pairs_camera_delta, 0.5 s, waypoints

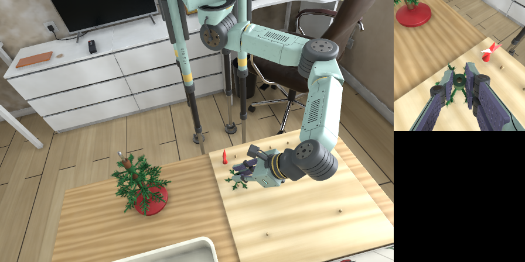R 129 130 703, -51 28 81, 45 -72 53, 19. Camera 718, -15 -64 -75

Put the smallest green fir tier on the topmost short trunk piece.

position x=-126 y=-92 z=-118 rotation rx=-1.6 ry=-9.2 rz=-10.1 grip=-19
